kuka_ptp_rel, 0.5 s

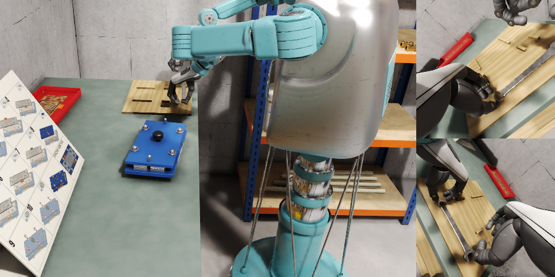R joints 97 37 -114 80 106 -30 -18, 581 -157 80, 0 0 -100, 61 79 0, 15, tips 17 26 106, 17 68 108, 6 43 74. L joints 84 -2 -108 79 45 -85 121, 508 -33 24, 3 -5 -100, -89 -45 0, 16, tips 15 -31 124, 24 -62 125, 6 -62 125. Torso joints 315. Base. Camera -184 1152 635, 38 -79 -49, -89 -46 5

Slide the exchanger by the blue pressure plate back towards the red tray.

R: PTP_REL {A1 0.02, A2 -0.01, A3 -0.03, A4 0.04, A5 -0.05, A6 0.02, A7 0.08}
L: PTP_REL {A1 4.33, A2 4.23, A3 3.59, A4 8.85, A5 2.50, A6 -5.25, A7 -0.16}
L: GRIP(46.8)
L: SET_thumb({thumb_x -0.1, thumb_y 12.3, thumb_z 0.0})
L: SET_index({index_x 0.0, index_y -13.5, index_z 0.0})
L: SET_middle({middle_x 1.0, middle_y -13.7, middle_z -0.8})
